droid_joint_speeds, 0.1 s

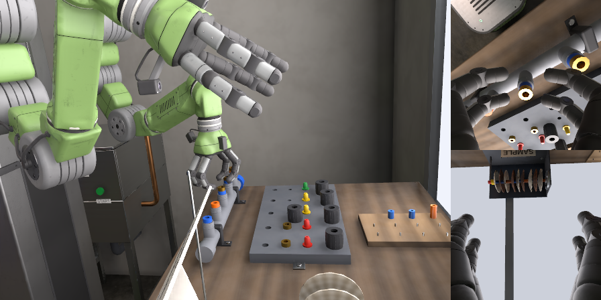R joints 30 -4 54 100 66 -121 -64, 568 -362 367, 82 0 -57, 0 100 0, 126, tips 18 -74 147, 18 74 147, -18 74 147, -18 -74 147. L joints -23 -28 53 89 116 152 15, 376 73 74, 0 0 -100, 56 83 0, 39, tips 18 27 130, 18 -28 131, -18 -28 131, -18 28 131. Torso joints 732. Base. Camera 613 -794 409, -22 94 -26, 97 20 -10

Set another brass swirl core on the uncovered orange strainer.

[0.00, 0.01, -0.01, -0.01, -0.01, 0.01, 0.00, 0.00, 0.000, 0.000, 0.000, 0.000, 0.000, 0.000, 0.000, 0.000, 0.000, 0.000, 0.000, 0.000, -0.03, 0.61, -0.23, -0.34, -0.10, 0.13, 0.63, 0.69, 0.000, 0.000, 0.000, 0.000, 0.000, 0.000, 0.000, 0.000, 0.000, 0.000, 0.000, 0.000, 0.000, 0.000, 0.000, 0.00]
